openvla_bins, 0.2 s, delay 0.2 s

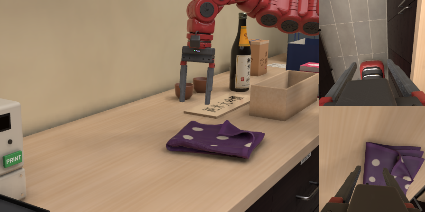R 94 -19 1361, -7 99 12, 95 10 -28, 57. L 411 2 861, -1 97 24, -84 -14 52, 80. Camera 407, 1 -97 -24

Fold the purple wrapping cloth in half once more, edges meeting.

126 145 133 130 129 126 183 128 128 128 128 128 128 255
